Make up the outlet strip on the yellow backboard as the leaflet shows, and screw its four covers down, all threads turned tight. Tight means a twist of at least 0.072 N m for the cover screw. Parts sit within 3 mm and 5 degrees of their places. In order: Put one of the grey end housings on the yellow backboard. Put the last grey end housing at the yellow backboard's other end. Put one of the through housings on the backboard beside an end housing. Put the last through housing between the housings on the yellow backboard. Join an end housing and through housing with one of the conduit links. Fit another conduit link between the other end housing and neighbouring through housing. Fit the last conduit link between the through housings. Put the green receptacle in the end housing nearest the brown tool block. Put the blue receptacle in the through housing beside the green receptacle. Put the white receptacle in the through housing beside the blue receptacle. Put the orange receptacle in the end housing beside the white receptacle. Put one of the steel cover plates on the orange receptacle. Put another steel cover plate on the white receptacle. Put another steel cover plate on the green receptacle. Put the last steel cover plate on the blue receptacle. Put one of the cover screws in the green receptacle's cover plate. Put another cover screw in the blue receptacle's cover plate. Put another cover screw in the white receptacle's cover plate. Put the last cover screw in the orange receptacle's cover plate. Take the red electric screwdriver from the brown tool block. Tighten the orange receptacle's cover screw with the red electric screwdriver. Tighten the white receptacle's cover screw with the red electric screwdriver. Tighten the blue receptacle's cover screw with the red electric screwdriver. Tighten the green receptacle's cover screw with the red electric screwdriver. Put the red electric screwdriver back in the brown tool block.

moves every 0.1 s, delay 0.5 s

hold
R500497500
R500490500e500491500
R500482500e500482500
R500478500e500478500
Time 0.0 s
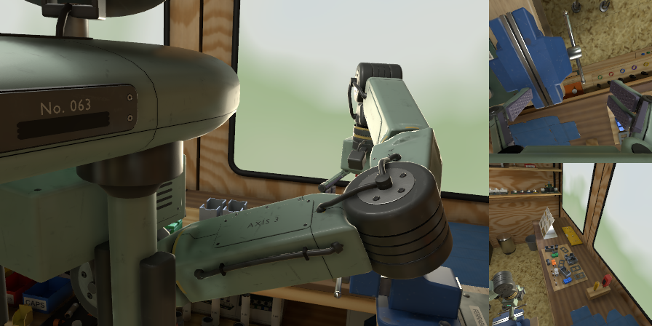C514 R556572451500600500414500552120e541540367

R500480500e500479500
R500484500e500482499
R500492500
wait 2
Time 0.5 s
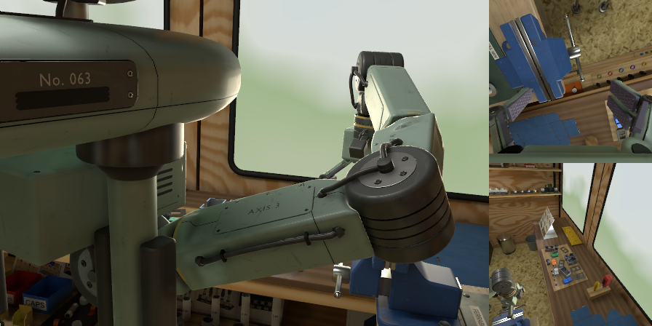C514 R556565451500600500414500552120e541533367

hold
hold
hold
B500501500
B501504500
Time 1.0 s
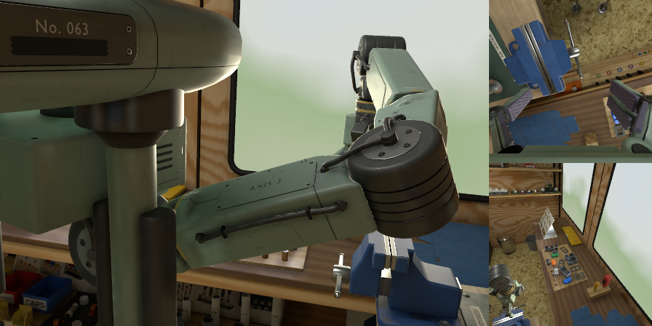C514 R556561451500600500414500552120e541529367

B502508500
B504511500
B504514500
B505517500
B506521500
B507523500
B508526500
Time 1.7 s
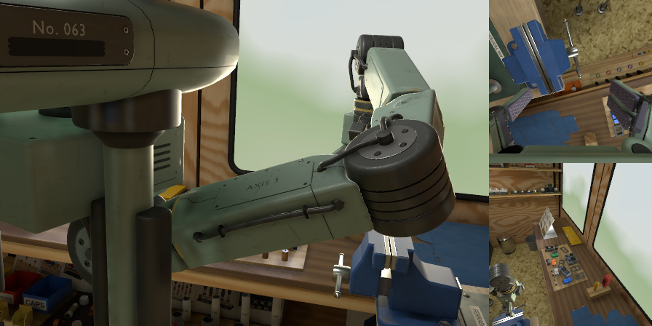C514 R554561453500600500414500552120e539529369

B508528500
B509531500
B510533500
B510535500
B511538500
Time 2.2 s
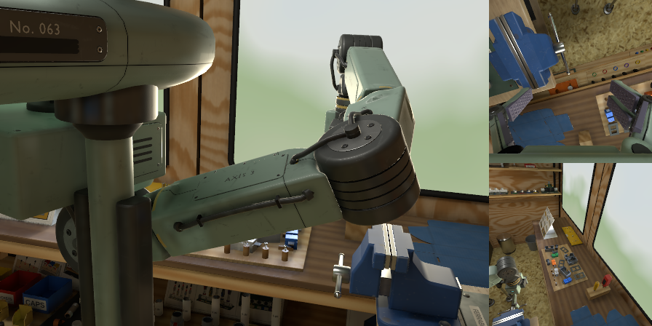C514 R547561461500600500414500552120e530529378

B512540500
B512541500
B512542500
B512543500
B513543500
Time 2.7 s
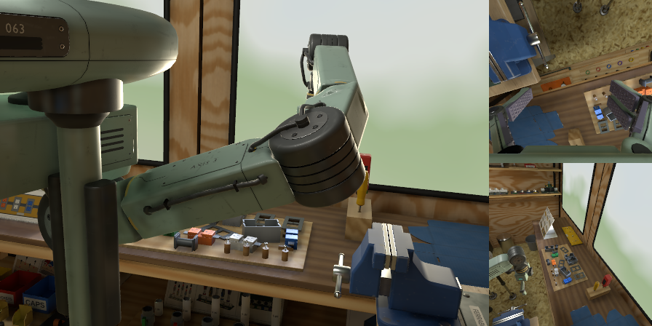C514 R534561475500600500414500552120e518529392

B513545500
B513545500
B513546500
B513545500
B513544500
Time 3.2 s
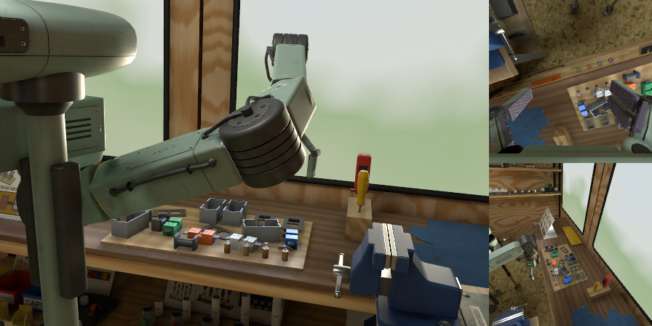C514 R518561492500600500414500552120e501529410

B513544500
B513544500
B513543500
B512542500
B511540500
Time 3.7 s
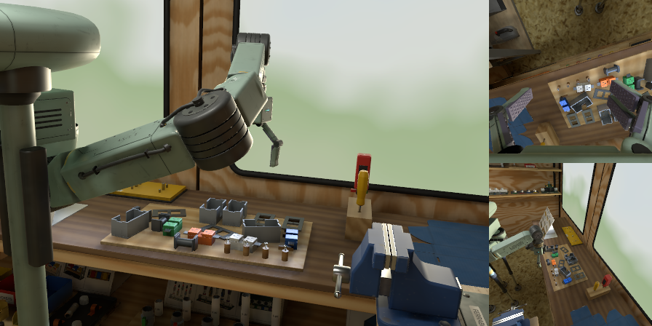C514 R501561511500600500414500552120e484529429

B511538500
B511537500
B510535500
B510532500
B509529500
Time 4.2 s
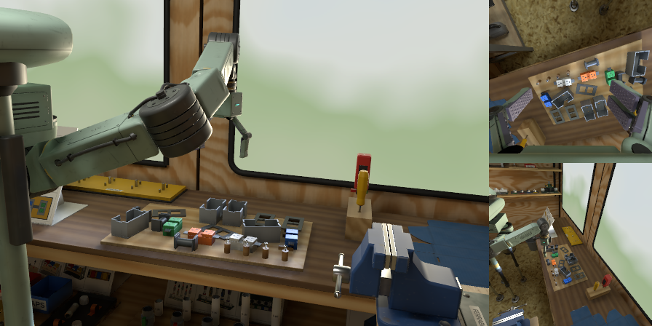C514 R484561529500600500414500552120e468529446

B508527500
B507525500
B506521500
B505518500
B505516500
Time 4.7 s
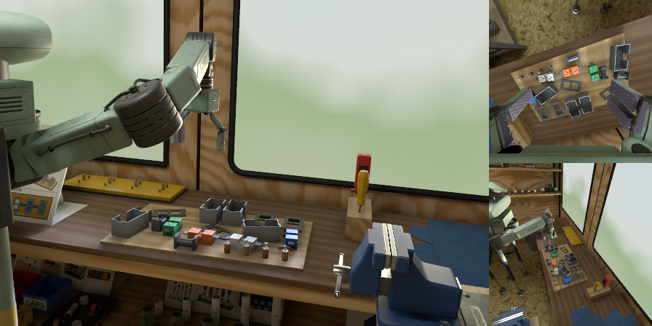C514 R471560544500600500414500552120e455529461

B504513500
B503509500
B501506500
hold
hold
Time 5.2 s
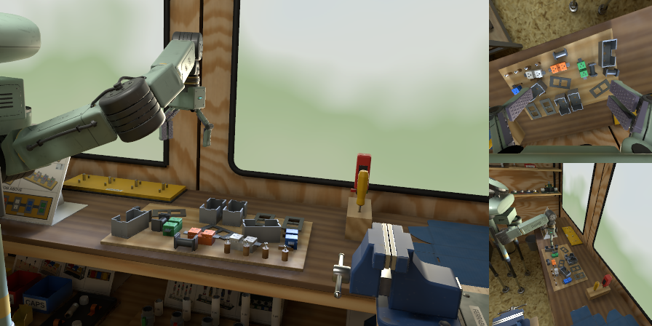C514 R463561553500600500414500552120e447529469

hold
hold
hold
R506504500500502500460
R514509500500506500460
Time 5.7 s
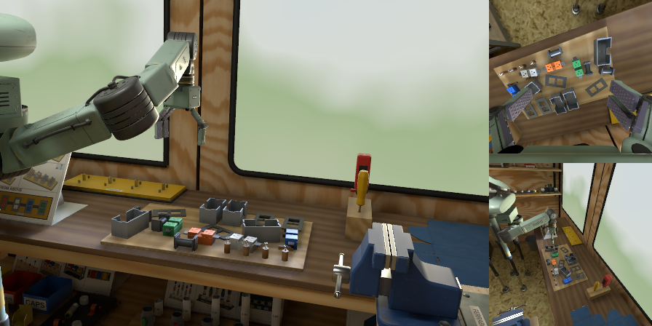C514 R460561556500600500414500552120e445529471

R524516501500510500460
R534521501500514500460
R540525501500516500461
R542527501500517500500
R542527500500518499500
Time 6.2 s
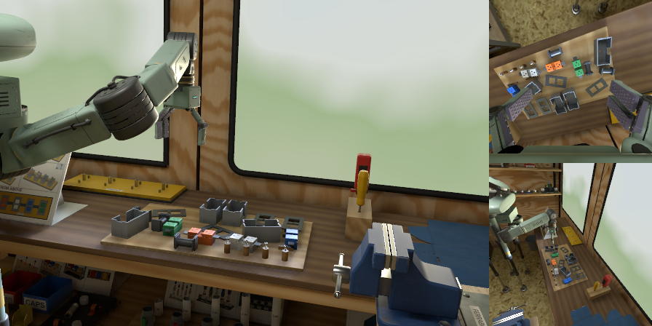C514 R462562555500600500416500554117e445530471

R543527500500518499500
R543527501500518499500
R543528501500518499500
R543528501500517499500
R543527501500517499500
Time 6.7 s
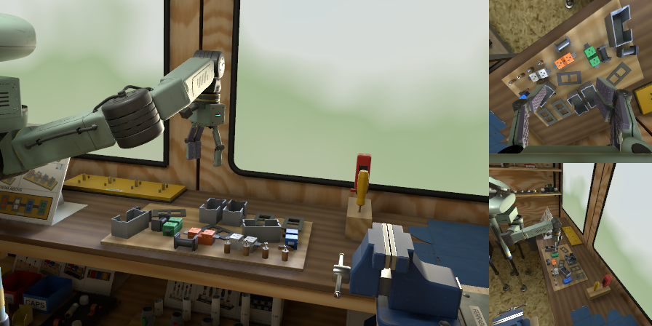C514 R481574555499600500434499575075e449535475

R542526501500517498500
R541527501500517498500
R535525501500515499500
R526523501500511499500
R515518501500506498500
